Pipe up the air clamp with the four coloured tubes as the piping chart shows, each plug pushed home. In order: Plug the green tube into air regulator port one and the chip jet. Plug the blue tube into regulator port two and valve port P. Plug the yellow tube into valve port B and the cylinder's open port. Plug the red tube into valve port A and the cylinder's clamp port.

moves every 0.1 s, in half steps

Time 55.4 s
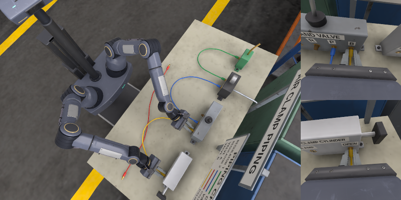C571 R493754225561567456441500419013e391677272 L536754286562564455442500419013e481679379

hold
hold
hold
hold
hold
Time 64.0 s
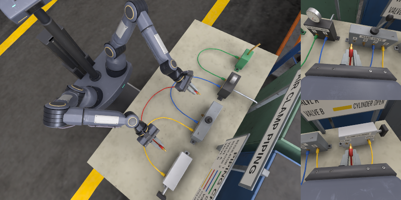C571 R493732261560563450436500423012e389658289 L544732335564566461448500415012e470654415

R540588494500486500500 L534592464500518500500
R540586486 L536588468
R538574482500498498500 L536576472
R530550482 L530550478
R522526486 L522528484
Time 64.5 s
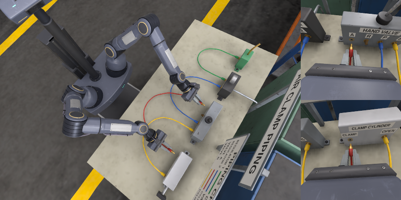C571 R504753257563563455442500419012e402672282 L554753326561567457441500419012e482667403

R510506492 L510508492
R502500498
hold
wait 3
R498498500
hold
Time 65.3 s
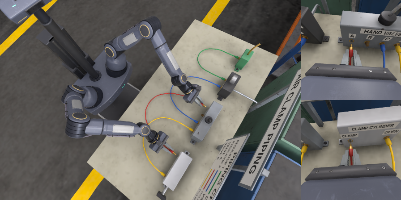C571 R506754256564562455442500419012e403673282 L555754325561567457442500419012e483668402

hold
hold
R502500498 L502500498
R508500496 L508500494
R510500494 L510500492
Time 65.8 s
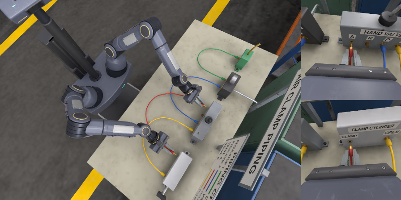C571 R506754255564562454441501419012e404674282 L556754324561567457442500419012e484669402

R510498494 L512498492
R510498494 L510498492
R512498492 L510498492
R510498492 L510498492
R508498492 L510498492
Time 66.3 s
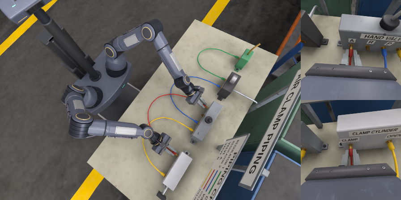C571 R509754253563563455442500419012e406676282 L559754322560567457442500419013e486672401

R508498494 L510498494
hold
hold
hold
R508498492 L510498494
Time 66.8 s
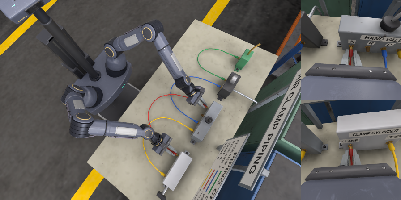C571 R510754253563563455441501419012e406676282 L560754321560567457442500419013e486673400

R514498488 L516498488
R520498484 L522498484
R526498480 L528498482
R530496478 L532498478
R530498478 L536498476
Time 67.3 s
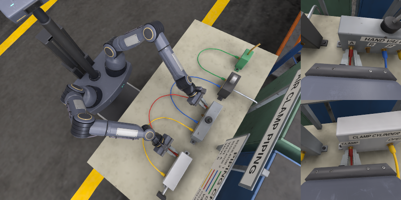C571 R512754252562564455441500419012e408678282 L561755321559569458442501419013e488676401

R528498480 L532496478
hold
hold
hold
R518498488 L518498486
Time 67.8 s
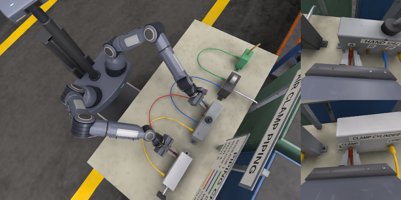C571 R512754251562564455442500419012e408679281 L562754320559569458442501419013e489677400

R510498494 L510498492
R502498500 L502498498
R496498504 L496498504
R494498504 L494498504
hold
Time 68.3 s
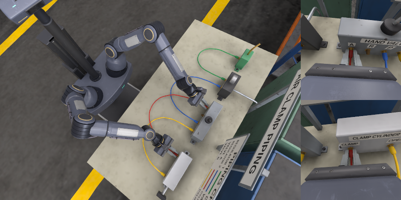C571 R512754251564562455442500419012e407677282 L562754320561567457442500419013e487674400

hold
R494498504500500500528 L496498504500500500527
hold
hold
hold
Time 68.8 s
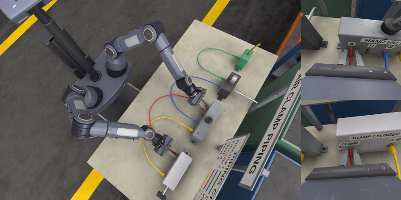C571 R512754251564562455442501419022e407677282 L561755320561567457442500419028e487673400

L496496502
hold
R498498500 L498496500
R492484506 L492484506
R482464512 L484464512
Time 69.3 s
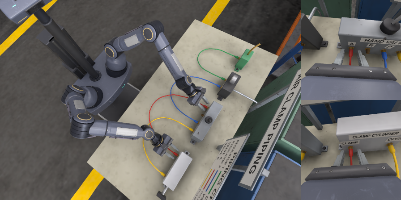C571 R511753252564562455442500419040e406676282 L561753321561567457442500419040e486672401

R466438520 L470438524
R452420524500500500506 L460420536500500500506
R440412528 L452410548
R434416530500500500518 L450414554500500500518
R428422526 L450422558
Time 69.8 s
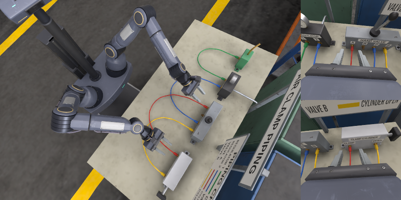C571 R498734258564562454442501419058e391661287 L551734331561566457442500419051e476659415

R428430526500500502512 L450432560500500500519
R442448518 L460450548
R460468512 L474468532
R480486504 L488486516
R492494502
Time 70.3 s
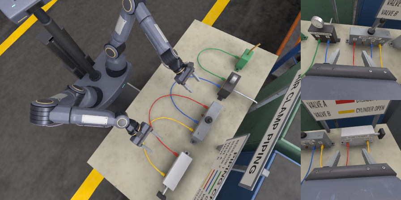C571 R485722263563563454442500419070e377653292 L542722342561566456442500419070e465652426

hold
hold
L498498502
hold
hold
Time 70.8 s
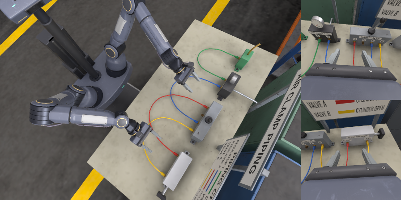C571 R485722263563563454442500419070e377653292 L542722342561566457442500419070e465652426

hold
hold
hold
hold
hold
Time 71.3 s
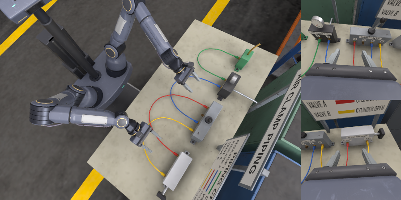C571 R485722263563563454442500419070e377653292 L542722342561566457442500419070e465652426

done
